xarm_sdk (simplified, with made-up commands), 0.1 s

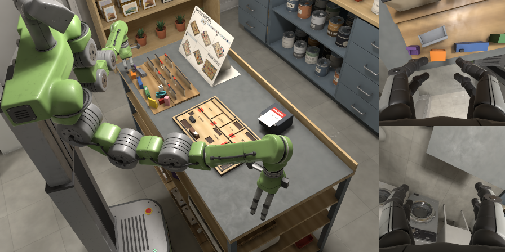R 623 -464 299, 0 0 -100, 76 64 0, 126, tips 18 -74 147, 18 74 147, -18 74 147, -18 -74 147. L 230 679 91, 1 -1 -100, 3 -100 1, 53, tips 18 35 147, 18 -35 147, -18 -35 147, -18 35 147. Base. Camera 327 -1055 1353, 8 68 -73, 97 -21 -10
right.set_servo_cartesian([623.1, -464.2, 299.2, 179.9, -0.1, 130.1])
right.set_gripper_position(850)
right.move_thumb(18.4, -73.8, 146.7)
right.move_index(18.4, 73.7, 146.7)
right.move_middle(-18.4, 73.7, 146.7)
right.move_ring(-18.4, -73.7, 146.7)
left.set_servo_cartesian([229.5, 678.6, 91.1, 179.4, -0.3, 1.6])
left.set_gripper_position(359)
left.move_thumb(18.4, 34.6, 146.6)
left.move_index(18.4, -34.6, 146.7)
left.move_middle(-18.4, -34.6, 146.6)
left.move_ring(-18.4, 34.5, 146.7)
base.move(0.0, 0.0, 0.0)

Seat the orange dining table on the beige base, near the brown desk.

right.set_servo_cartesian([623.3, -464.4, 299.0, 179.8, -0.1, 130.1])
left.set_servo_cartesian([223.5, 688.5, 86.0, 179.9, 0.0, 2.9])
left.set_gripper_position(358)
left.move_thumb(18.4, 34.7, 146.8)
left.move_index(18.4, -34.0, 146.8)
left.move_middle(-18.4, -34.9, 146.6)
left.move_ring(-18.4, 34.4, 146.7)
base.move(0.1, -0.1, 0.0)
